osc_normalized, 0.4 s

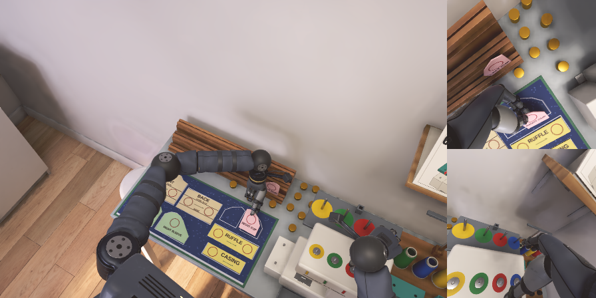R 600 -147 1108, 0 0 -100, 100 0 0, 96, tips 15 -12 123, 21 106 124, 4 106 125, -13 107 122, -28 104 102. L 525 209 816, -70 -39 -60, -55 -24 80, 0, tips 14 -40 124, 24 -52 126, 6 -52 125, -10 -43 56, -22 -42 51. Camera 115 -188 2085, 32 45 -83, 80 -60 -2

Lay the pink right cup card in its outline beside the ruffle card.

[0.000, 0.000, 0.000, 0.000, 0.000, 0.000, -1.00, 0.000, 0.000, 0.000, 0.000, 0.000, 0.000, 0.000, 0.000, 0.000, 0.000, 0.000, 0.000, 0.000, 0.000, 0.000, 0.007, -0.034, -0.011, -0.008, 0.010, 0.000, 1.00, 0.000, 0.000, 0.000, 0.000, 0.000, 0.000, 0.000, 0.000, 0.000, 0.000, 0.000, 0.000, 0.000, 0.000, 0.000]
